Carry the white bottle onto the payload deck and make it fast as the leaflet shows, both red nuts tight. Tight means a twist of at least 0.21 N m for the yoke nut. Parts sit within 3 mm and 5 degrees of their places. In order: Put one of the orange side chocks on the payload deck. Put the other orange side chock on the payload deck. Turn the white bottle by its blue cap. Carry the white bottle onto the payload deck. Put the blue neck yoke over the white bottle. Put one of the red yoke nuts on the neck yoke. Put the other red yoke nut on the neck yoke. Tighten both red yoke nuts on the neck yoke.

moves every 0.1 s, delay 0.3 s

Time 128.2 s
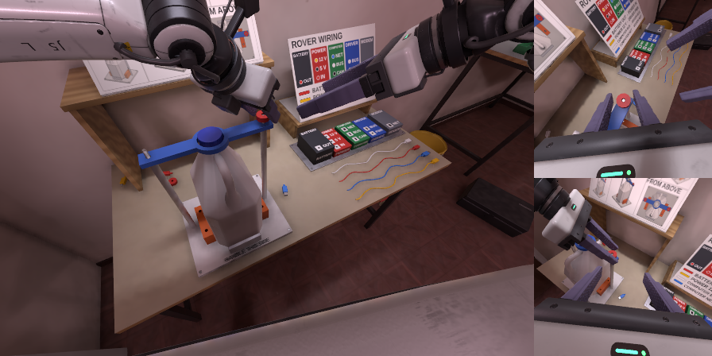C552 R525553341438565544558500582094e626545281 L501566349531576556587500451046e412508280 E489552

L481482496501501499500
L471486501
L462493506502500499500
L456499509502499499500
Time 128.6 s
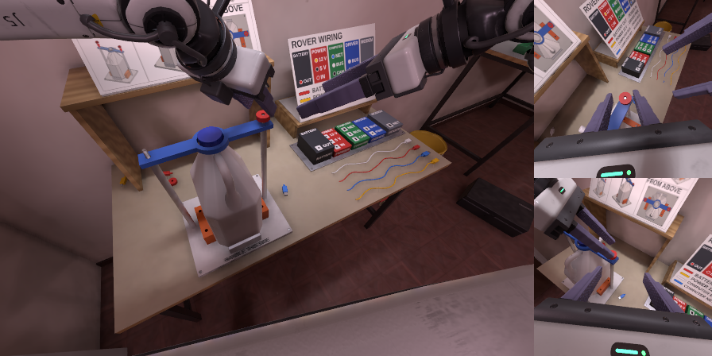C552 R525553341438565544558500582094e626545281 L498559346531576557587500451052e409505277 E489552

L453504511501498499500e471510480
L453508512501496499500e475510481
L453512512501494500500e479511483
L454517511499492501500e483511486
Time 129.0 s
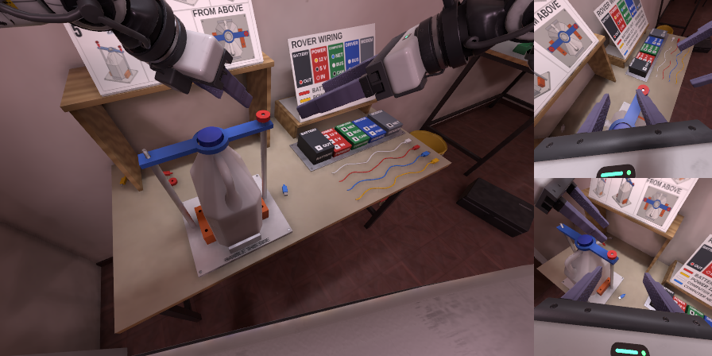C552 R525553341438565544558500582094e626545281 L483556348533574559587500451060e397508269 E489552

L455520511499490501500e487510489
L457525511498489501500e490510492
L458528510497488501500
L460531509497486501500
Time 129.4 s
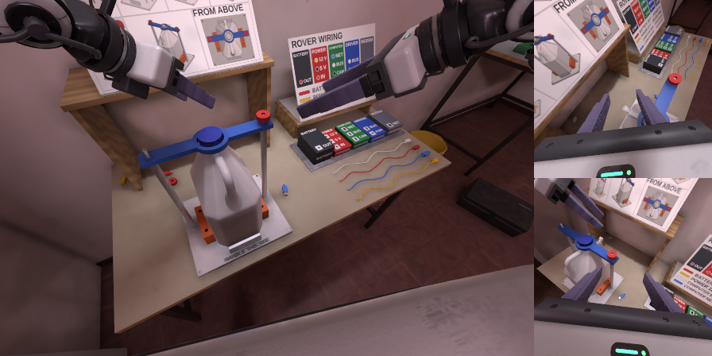C552 R525553341438565544558500582094e626545281 L462560354528574562591500458060e387512262 E489552

L462534507497486501500
L465536506498487501500
L467538506498487501500
L470539505498488500500e499513502
